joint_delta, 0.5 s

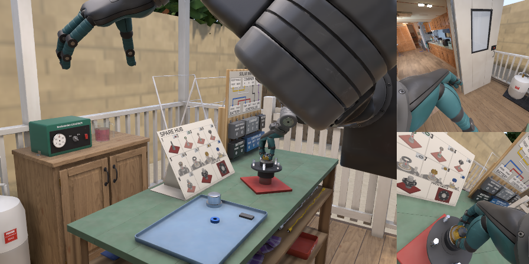R joints 57 60 -71 89 44 -55 55, 626 -393 1009, -1 0 -100, 97 -26 -1, 25, tips 13 26 124, 25 65 126, 6 67 126, -10 41 58. L joints 74 119 -35 133 80 -94 103, 336 520 1423, 48 -5 -88, -18 -98 -5, 96, tips 15 12 123, 21 -106 124, 4 -106 125, -13 -107 122. Torso joints 575. Base. Camera -222 785 1421, 73 -65 -21, -67 -75 2

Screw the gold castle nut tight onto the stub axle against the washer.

R500381535441374194882484t507532488i496482494m499483493r500502497 L500500500501500500500500 B500500500
